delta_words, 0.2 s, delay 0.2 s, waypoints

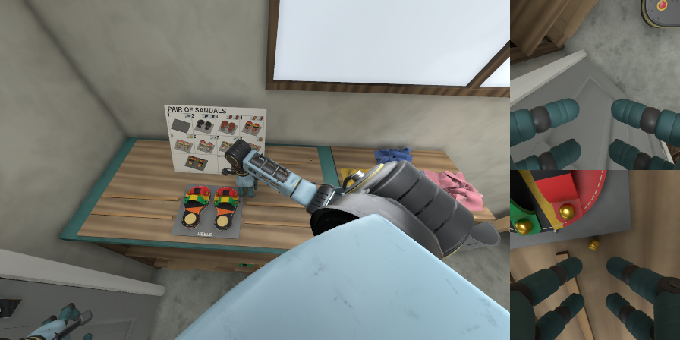R -18 650 383, 15 99 -3, 22 0 98, 20, tips 19 -18 131, 19 18 131, -19 18 131, -19 -18 131. L -428 604 -54, -11 98 13, 63 17 -76, 22, tips 19 19 109, 19 -19 109, -19 -19 109, -19 19 109. Base. Head -40 53. Camera 1565, 0 80 60, 100 0 0

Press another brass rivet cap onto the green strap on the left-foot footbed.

R down 29 near 1 tipaway 0 close 1t500501499i500501500m500501499r500499499 L left 1 close 1t500500500i500499500m500500500r500500500 B500500500 E500500
